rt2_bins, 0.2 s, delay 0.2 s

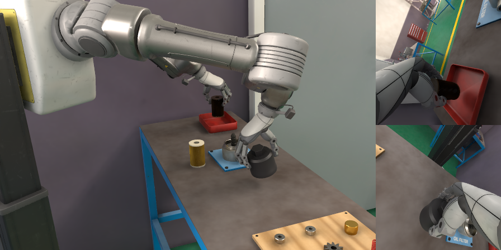R 505 -374 92, 30 -9 -95, -70 66 -28, 75, tips 11 6 134, 25 96 135, 7 99 135, -11 95 131. L 833 70 110, 34 18 -92, -47 88 0, 45, tips 13 -18 134, 25 -78 136, 7 -81 136, -11 -74 131. Base. Camera -409 -979 624, 66 66 -35, 69 -72 -6

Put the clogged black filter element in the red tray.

0 128 128 128 128 128 128 108 128 128 128 128 128 128 128 128 128 128 128 128 128 129 121 128 128 128 181 128 128 128 128 128 128 128 128 128 128 128 128 128 128 128
